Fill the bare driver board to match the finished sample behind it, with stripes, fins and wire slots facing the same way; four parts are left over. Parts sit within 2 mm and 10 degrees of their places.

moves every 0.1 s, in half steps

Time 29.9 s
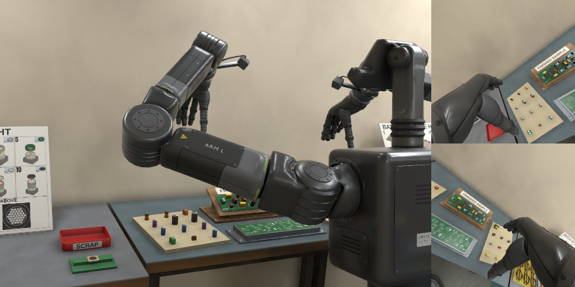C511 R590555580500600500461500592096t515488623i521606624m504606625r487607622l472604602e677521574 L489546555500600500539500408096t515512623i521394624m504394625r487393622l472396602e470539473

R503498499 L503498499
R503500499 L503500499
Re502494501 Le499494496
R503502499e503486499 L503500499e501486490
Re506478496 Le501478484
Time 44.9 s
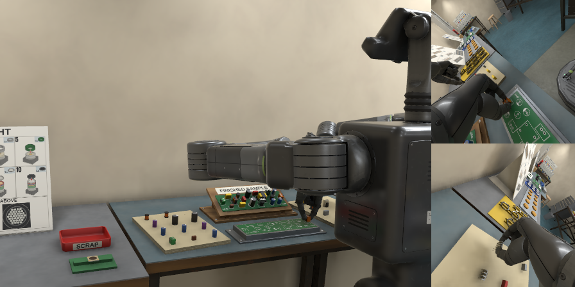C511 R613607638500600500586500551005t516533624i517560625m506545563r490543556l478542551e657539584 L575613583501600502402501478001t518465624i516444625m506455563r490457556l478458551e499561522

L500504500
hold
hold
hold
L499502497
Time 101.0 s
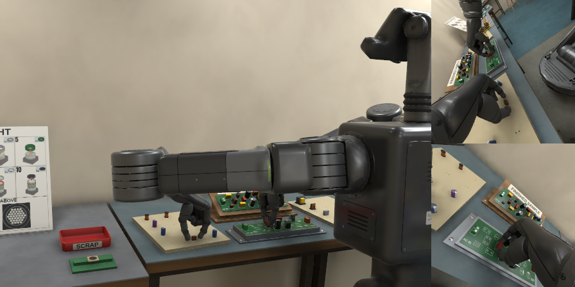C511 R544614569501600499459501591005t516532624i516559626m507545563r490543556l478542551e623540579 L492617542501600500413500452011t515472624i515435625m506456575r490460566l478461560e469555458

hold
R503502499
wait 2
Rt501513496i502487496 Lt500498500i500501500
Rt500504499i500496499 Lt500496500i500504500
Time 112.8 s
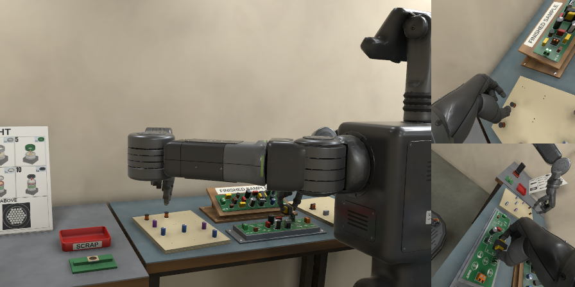C511 R559605575499600500407499462010t515530624i515565625m507545563r490542556l478542551e658549584 L470606583501600500498500400011t515471624i516434626m506457574r490459566l478461559e471551481

hold
hold
R503498499 L503498499
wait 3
R504498499 L504496499
hold
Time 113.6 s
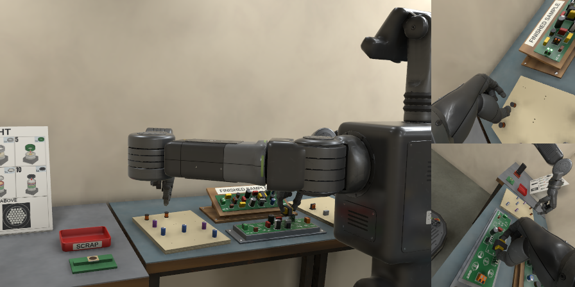C511 R559605575499600500408499462010t515530624i515565625m507545563r490542556l478542551e658549584 L470607583500600500498500400011t515471624i516434626m506457574r490459566l478461559e471551481

R504498501
hold
hold
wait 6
R503508497 L503508499
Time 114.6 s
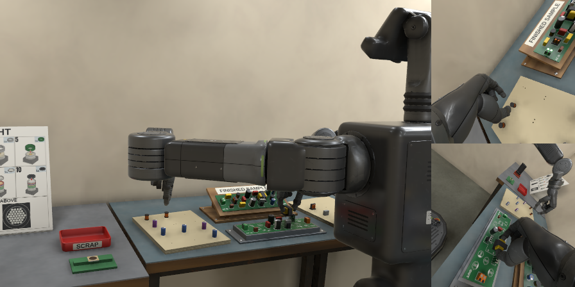C511 R559605576499600500408499462010t515530624i515565625m507545563r490542556l478542551e658549584 L470606583500600500498500400011t515471624i516434626m506457574r490459566l478461559e471551482

R503518497 L501520498
R503524497e496506501 L501530498e501506504
R503522499 L501532498
R503516499 L502528501
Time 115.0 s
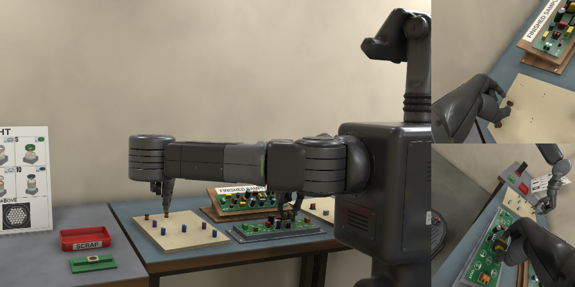C511 R559610575499600500408499462010t515530624i515565625m507545563r490542556l478542551e658551584 L470612583500600500498500400011t515471624i516434626m506457574r490459566l478461559e471552482

R503510499 L503524499
R501506498 L503516499
R501506498 L503510499
R501504498
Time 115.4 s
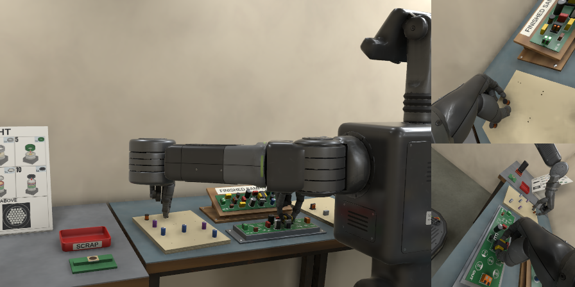C511 R559612575499600500408499462010t515530624i515565625m507545563r490542556l478542551e657552584 L470616583500600500498500400011t515471624i516434626m506457574r490459566l478461559e472554482

R502504501
hold
hold
hold
R503500499
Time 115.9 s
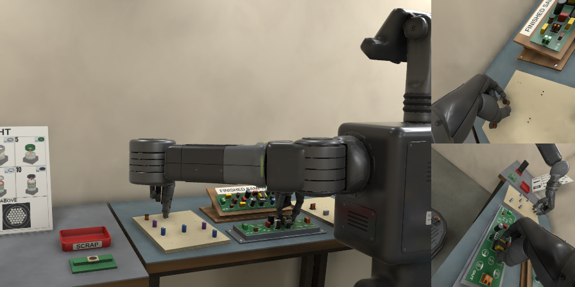C511 R559613575499600500408499462010t515530624i515565625m507545563r490542556l478542551e657552584 L470616583500600500498500400011t515471624i516434626m506457574r490459566l478461559e472554482

R503502499
hold
hold
Rt502512497i502488497r500501500 Lt500499501i500503500
Rt501504499i501496499 Lt500496501i500506500
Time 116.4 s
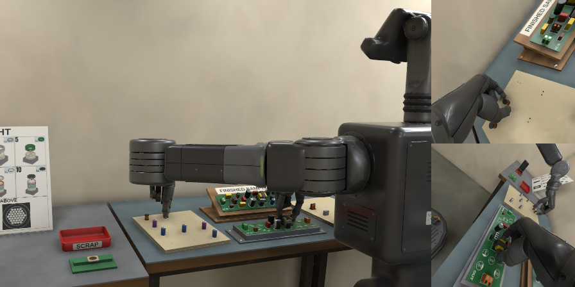C511 R559613575499600500408499462011t515530624i516566625m507545563r490543556l478542551e657553584 L470616583500600500498500400010t515471624i516436626m506457574r490459566l478461559e472554482

Rt500499500i500501500r500499500 Lt500496500i500506500
Rt500499500i500501500r500499500 Lt500494500i500506500
Rt500498500i500502500 Lt500494500i501506500
Rt500498500i500502500 Li501506500
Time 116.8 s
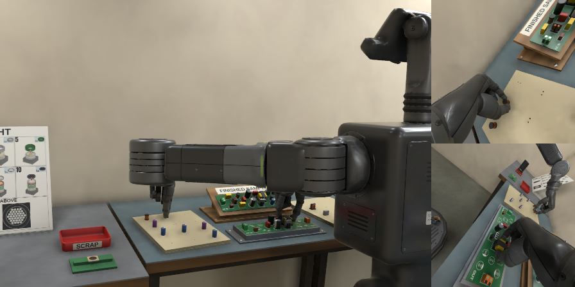C511 R559613575499600500408499462014t515527624i516568625m507545563r490542556l478542551e657553584 L470616583500600500498500400001t515466625i516442626m506457574r490459566l478461559e472554482

Rt500496500i500504500 Lt501497498i501505498
R503498499t500496500i500503500m500499502r500500502l500499501 Lt501490496i502511495m500500498r500500498l501500499
Rt500496500m500499506l500499503 Lt502484494i503516493m500500497r500500497l501500497
Rr500499506l501498506 Lt502482494i503516494m500500497
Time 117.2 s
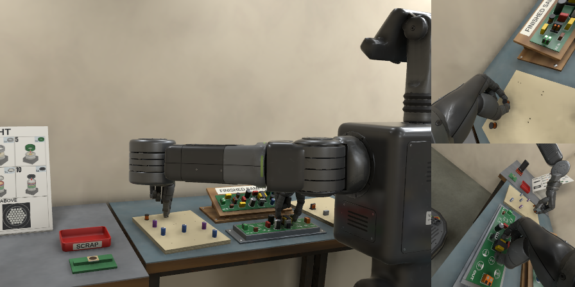C511 R559613575499600500408499462019t515523624i516571625m507544567r490542558l478541553e657553584 L470616583500600500498500400000t515465624i517444625m506457572r490459563l479461557e472554482

R503496499m500500506r500499504l501499503 Lt502483494i502516494m500500497r500500497l501500497
R503492499m500500506l501497504 L503492499m500500497r500500497
R503484499r500500502l501498503 L503488499t503485495i501517493m500500497l501499498
R503470499m500500503l501499504 L503476499m500500497r500500497l500500498
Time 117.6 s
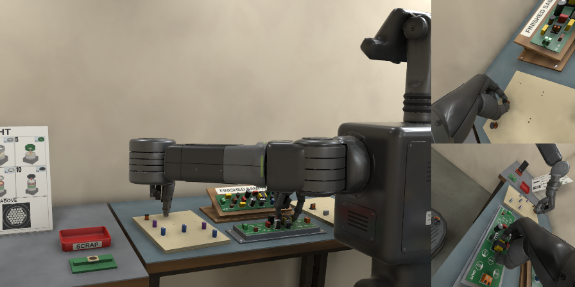C511 R559612575499600500408499462020t515522624i516571625m507544573r490541562l479538558e657552584 L470615583500600500498500400000t514464624i516444626m506456568r490460560l479460555e472554482

R503458499r500500502l500500502 L503466499
R503456499r500500502l500501501 L503462499m500500497r500499497l500500498
R503464499r500500502 L503468499
R503478499r500500502 L503480499i503516493m500500497l500499498
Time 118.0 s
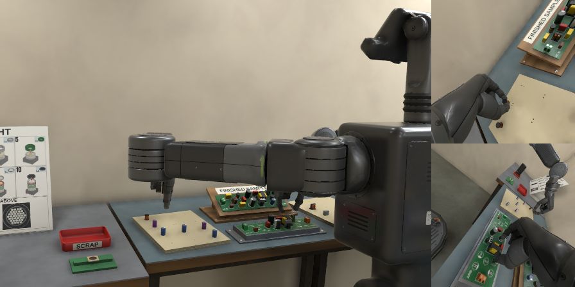C511 R559604575499600500408499462020t515522624i516571625m507544574r490541565l479539559e658549584 L470609583500600500498500400000t515464624i516444625m506456565r490459557l479460552e471552482

hold
Lt503484494m500499498r500499499l500499499
hold
hold
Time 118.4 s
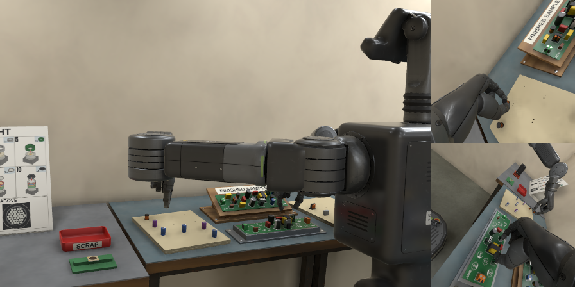C511 R559604575499600500408499462020t515522624i516571625m507544574r490541566l479539559e658548585 L470609583500600500498500400000t515464624i516444625m506455563r490458556l478459551e471551482

R510490508502498501500 L518490491r499499499l500499500
R521482519t501505499i500495499 L537484483502502501500
R539478534500496500500t500501500i499499500e530492497 L567478467
R555480545498494499500t500502500i500498500e539494496 L590478456503504499500
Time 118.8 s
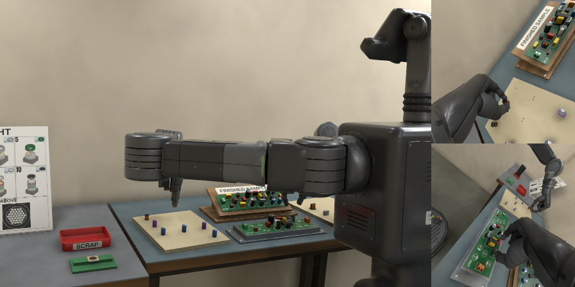C511 R564601580499600500408499460017t515525624i515569625m507544574r490541566l479539559e661548584 L478606579500600501497501400000t515464624i516444625m506455563r490457556l478458551e470550478

R562486560500494500500t501508499i501492499m500500498r500500498l500500498 L606478446
R564492569500494500500t500499500i500499500m500500501r500499500l501500500 L612484446501504496500
R558498574501492498500t500505499i500494499m500500499r500500499l501500500 L616488454501504496500e497492482
R550502577501492498500t499497501i499503501m500500501r500500501l500500501 L620490461501504496500
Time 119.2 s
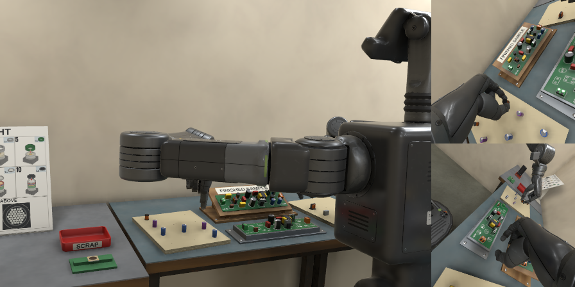C511 R576600594499600500410500456011t515528623i516565625m507544573r490540565l479539559e669549583 L500604569502600502495502400000t515464624i516444625m506455563r490457556l478458551e469549471

R545506582501492498500r500500501 L623492473501504498500
R540508583500494500500 L623496485501504498500
R534508583500494500500e480506504 L622500506501504498500
R529514579500494500500i500501500e472504503 L615504521501504496500
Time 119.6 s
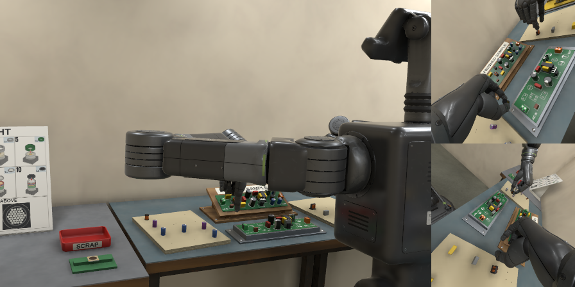C511 R583602610499600500413499452015t515526624i515568626m507544574r490540566l478539559e668551583 L524603567503600503492503400000t515464624i516444625m506455563r490457556l478458551e470549478

R524514569501494498500 L598512528501504496500
R522516556501496498500 L579516528503504499500
R514512534 L551514517
R509508518502498501500 L530508505
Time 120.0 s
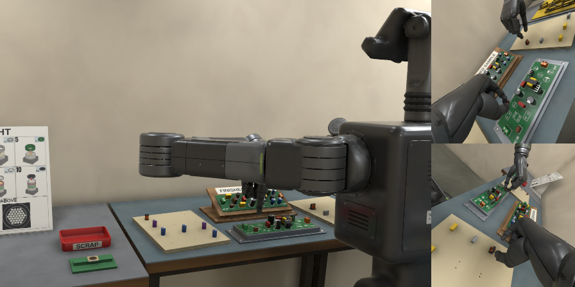C511 R587605620500600499414500450015t515526624i515568626m507544574r490540566l478539559e663553584 L538607572504600504490504401000t515464624i516444625m506455563r490457556l478458551e475552492

R504504506 L513504498
hold
Lt504484494
hold
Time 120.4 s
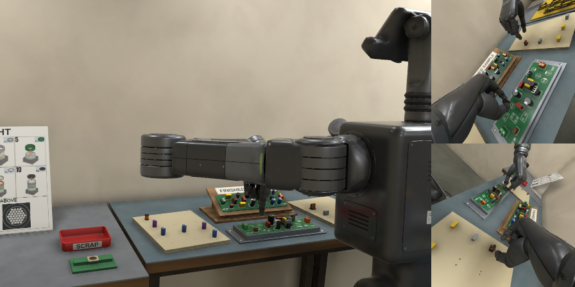C511 R587606621500600500414500449015t515526624i515568626m507544574r490540566l478539559e662553584 L539607572504600504490504401000t516464624i516444625m506455563r490457556l478458551e475553493

hold
hold
R501496498
R499496497 L498498499
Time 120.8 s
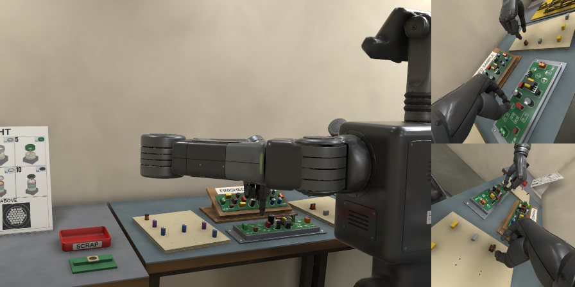C511 R587606621500600500414500449015t515526624i515568626m507544574r490540566l478539559e662553584 L539607572504600504490504401000t517464624i516444625m506455563r490457556l478458551e475553493

hold
hold
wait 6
R501508498 L501508496e501498503
R501520498 L501518496501500503500t501484495
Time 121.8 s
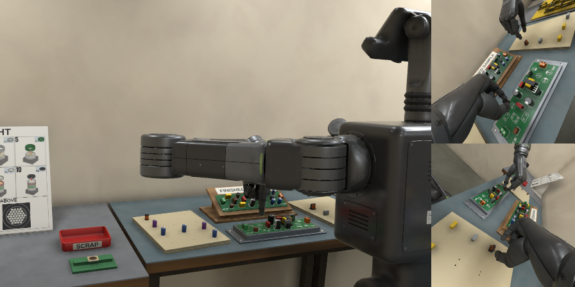C511 R587606621500600500414500449015t515526624i515568626m507544574r490540566l478539559e662553584 L539608572504600504490504401000t517464624i516444625m506455563r490457556l478458551e475553493

R501532498 L501524496
R501534498 L501522498501500503500
R501530498 L501518498501500503500
R501524498 L501512498
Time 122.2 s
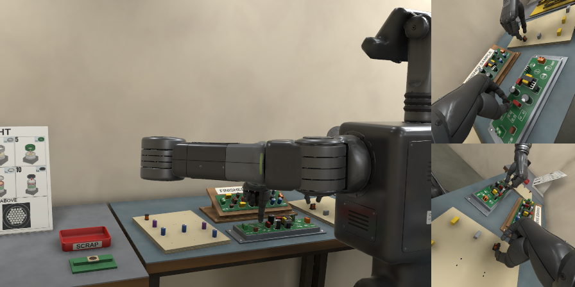C511 R587613621500600500414500449015t515526624i515568626m507544574r490540566l478539559e661557584 L538612572502600505490505401000t516464624i516444625m506455563r490457556l478458551e476555493

R501516498 L501508498
R501510498 L500506500
R501504498 L500504500
L501504498
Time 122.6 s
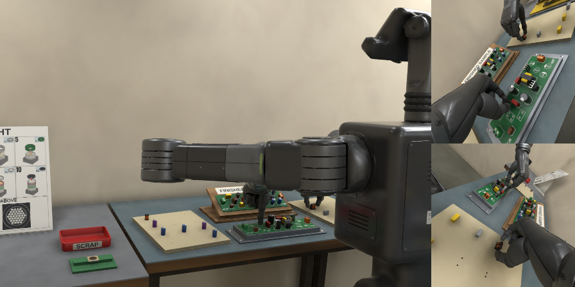C511 R587615621500600500414500449015t515526624i515568626m507544574r490540566l478539559e661558583 L538614572502600505490505401000t516464624i516444625m506455563r490457556l478458551e476556493

hold
hold
hold
L501500498
L501502498
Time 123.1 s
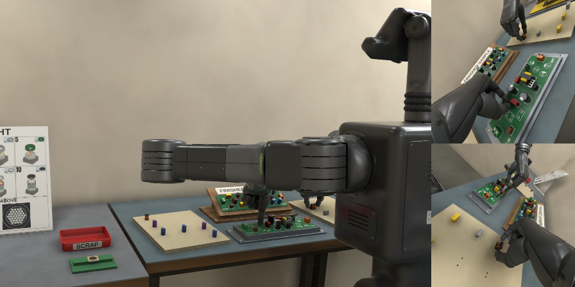C511 R587616621500600500414500449015t515526624i515568626m507544574r490540566l478539559e661558583 L538615572502600505490505401000t516464624i516444625m506455563r490457556l478458551e476556493

hold
hold
Rt500505500i500495500 Lt501492497i501508497
Lt500501500i500501500
Rt500505500i500494500 Li500499500
